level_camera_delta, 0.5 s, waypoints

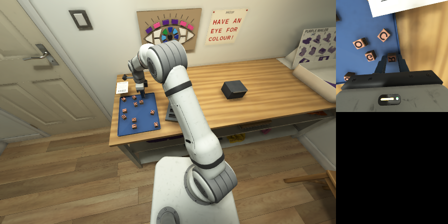R -176 588 588, 0 100 1, -9 -1 100, 32. Camera 620, 0 80 59, 100 0 0

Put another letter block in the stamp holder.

R500500500500500500468
